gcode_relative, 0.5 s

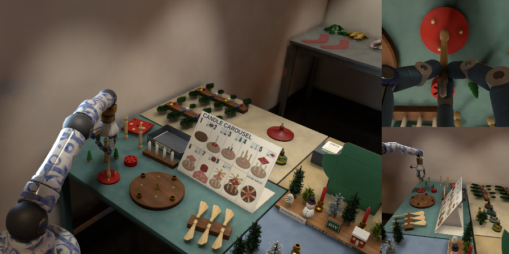R 647 229 890, 0 0 -100, 50 87 0, 5, tips 0 -13 144, 8 5 143, -8 5 143. Base. Camera -489 -816 1937, 75 43 -51, 54 -84 9

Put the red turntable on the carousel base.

G91 G1 X-0.7 Y0.3 Z-1.9 A0.0 B0.0 C0.0 S16.9
M100 (thumb) 0.0 -2.8 2.9
M100 (index) 6.5 3.8 5.0
M100 (middle) -6.0 3.7 5.0
